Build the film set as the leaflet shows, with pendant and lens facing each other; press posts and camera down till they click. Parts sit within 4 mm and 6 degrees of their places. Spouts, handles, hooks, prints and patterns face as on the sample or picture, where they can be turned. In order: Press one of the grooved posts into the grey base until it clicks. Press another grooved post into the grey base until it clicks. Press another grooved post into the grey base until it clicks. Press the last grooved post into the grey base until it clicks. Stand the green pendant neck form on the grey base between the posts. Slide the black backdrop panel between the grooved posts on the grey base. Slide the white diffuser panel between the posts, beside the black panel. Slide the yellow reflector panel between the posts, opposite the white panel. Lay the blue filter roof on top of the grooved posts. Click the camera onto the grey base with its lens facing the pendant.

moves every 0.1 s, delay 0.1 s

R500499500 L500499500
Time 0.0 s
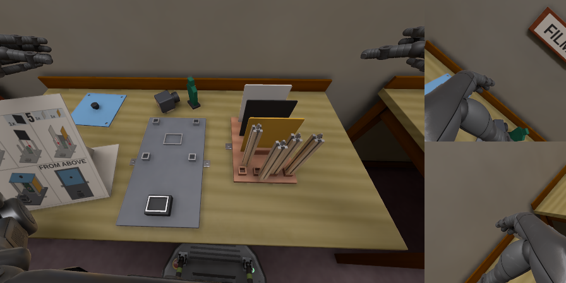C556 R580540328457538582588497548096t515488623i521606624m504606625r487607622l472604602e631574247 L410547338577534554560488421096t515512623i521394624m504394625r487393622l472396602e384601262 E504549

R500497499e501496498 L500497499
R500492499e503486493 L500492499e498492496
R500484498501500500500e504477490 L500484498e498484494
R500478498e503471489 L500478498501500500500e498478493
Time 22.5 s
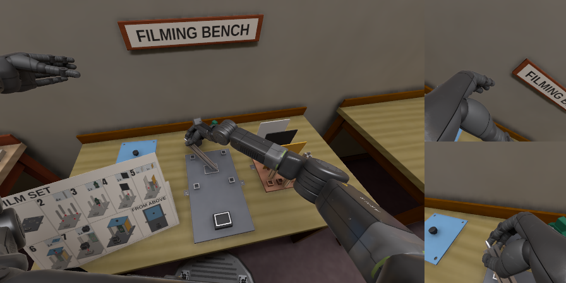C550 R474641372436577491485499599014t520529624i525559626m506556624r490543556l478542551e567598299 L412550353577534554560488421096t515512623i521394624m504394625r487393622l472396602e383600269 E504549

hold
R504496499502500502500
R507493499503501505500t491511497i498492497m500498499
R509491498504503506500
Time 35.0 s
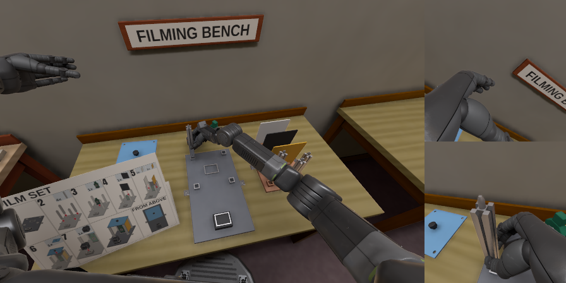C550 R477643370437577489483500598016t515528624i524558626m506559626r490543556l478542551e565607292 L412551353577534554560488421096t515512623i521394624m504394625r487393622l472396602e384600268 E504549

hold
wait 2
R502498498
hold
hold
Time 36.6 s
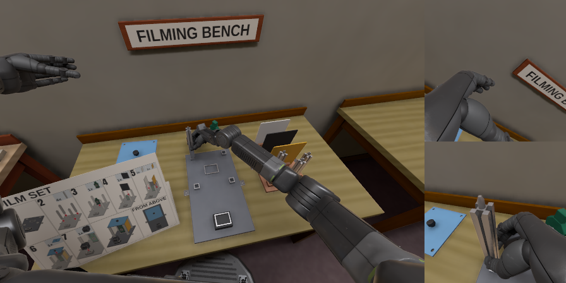C550 R477647370437577489483501599016t515528624i524558626m506559626r490543556l478542551e564608292 L412551353577534554560488421096t515512623i521394624m504394625r487393622l472396602e384600268 E504549

R501503499
R501502499
hold
hold
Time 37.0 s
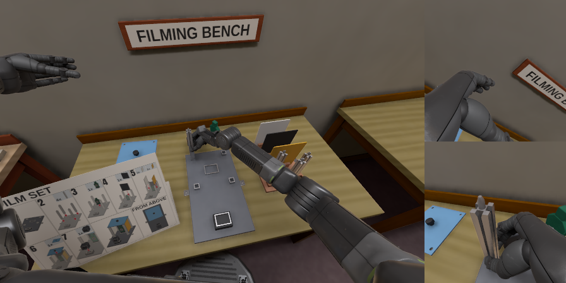C550 R477648370437577489483501599016t515528624i524558626m506559626r490543556l478542551e563608292 L412551353577534554560488421096t515512623i521394624m504394625r487393622l472396602e384600268 E504549

hold
R501499499t503521493i498489496m500490495r500500501
R501502499t504531488i497484494m499485493
R501504499t505532487i496484493m499485492
R501505499t504533487i496483493m499484492
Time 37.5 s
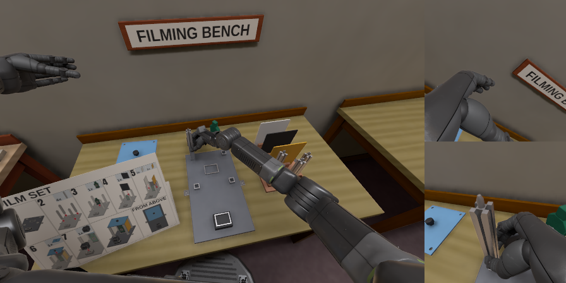C550 R477649370437577489483500599014t515529624i524558626m505558625r490543556l478542551e563609292 L412551353577534554560488421096t515512623i521394624m504394625r487393622l472396602e384601269 E504549

R501508498r500500499
R502510498
R503512498
R503514498
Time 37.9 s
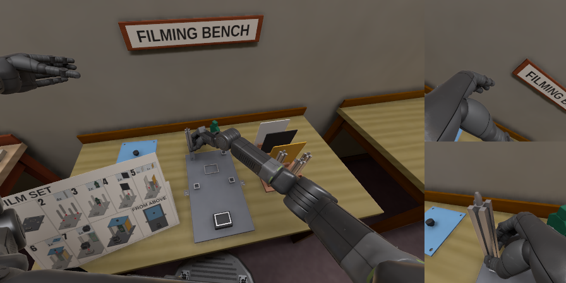C549 R476649371436576489483499599014t516529624i524558626m505558625r490543556l478542551e562609292 L412551353577534554560488421096t515512623i521394624m504394625r487393622l472396602e384601269 E504549

R503516498
R500499501500500500500
hold
hold
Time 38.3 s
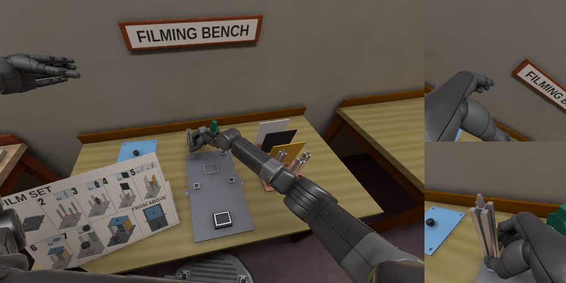C549 R476649371436576489482499598014t515527624i524557625m505557625r490543556l478542551e562609292 L411551353577534554560488421096t515512623i521394624m504394625r487393622l472396602e383601269 E504549

hold
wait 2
R500498500
R500497500
hold
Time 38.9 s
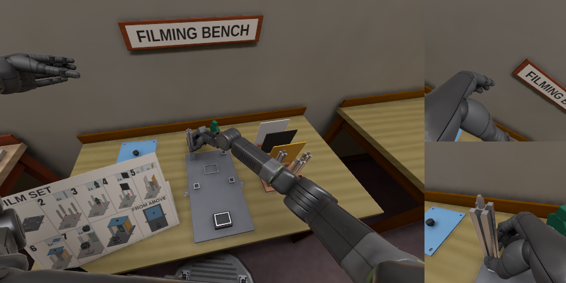C549 R476649371436576489483499598014t515528624i524557625m505557625r490543556l478542551e563609292 L412551353577534554560488421096t515512623i521394624m504394625r487393622l472396602e383601269 E504549

R500497500
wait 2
R500498500500500500500t502518495i499492497m500493497
R501498499t500501500i500500501m500499500
Rt500499500i500501500m500501500
Rt500499500i500502500m500502500
Rt500499499i500502499m500502499
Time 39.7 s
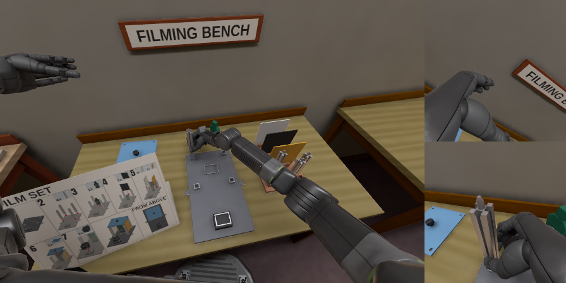C550 R477649370437576489483500598018t515525625i524558626m505558625r490543556l478542551e563609291 L412551353577534554560488421096t515512623i521394624m504394625r487393622l472396602e384600268 E504549

R502498499t500498500i500503500m500503500
R507491500t500494499i500510500m500510500r500499504l501498502
R515483501t500490500i500515500m500515500l500499503
R527476499i500515500m501515500r500498507l501498506
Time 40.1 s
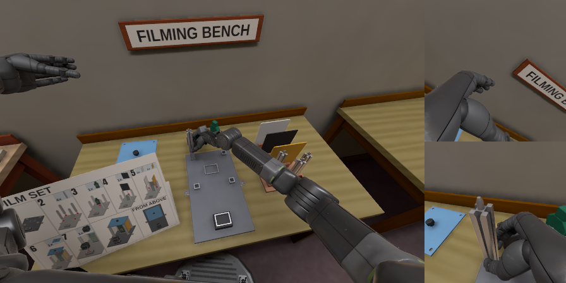C550 R478648370437577489483500598024t515523624i524562626m505562625r490543556l478542551e564609291 L412551353577534554560488421096t515512623i521394624m504394625r487393622l472396602e384600268 E504549

R538473496t500496500l500500504
R547474492r500500503
R551478488t500501500r500500502l500500502
R553481485r500500502e546492485
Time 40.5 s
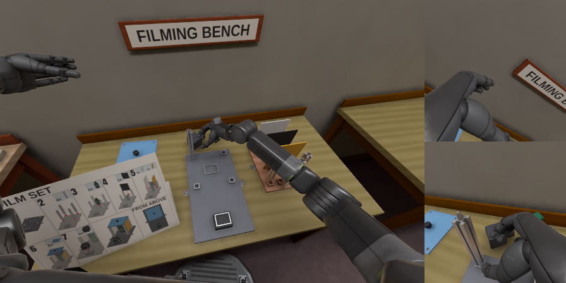C550 R494636369437577490483499599046t515516624i524577626m506577625r490541563l478540557e582607288 L412551353577534554560488421096t515512623i521394624m504394625r487393622l472396602e384600268 E504549

R552482484
R553483484r500500502l500500501
R552485485r500499501
R553483486
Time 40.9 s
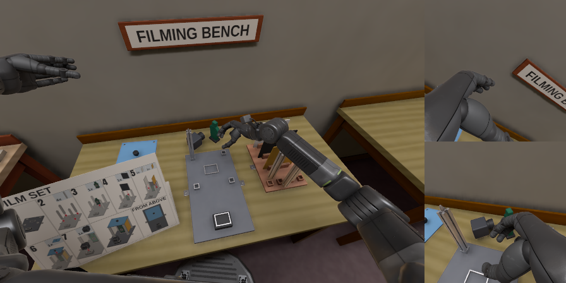C550 R516630362437577490483499599046t515516624i524577626m506577625r490541565l478540558e600603279 L411551353577534554560488421096t515512623i521394624m504394625r487393622l472396602e383601268 E504549

R552482486l501499501
R553480487
R552479488
R552478490
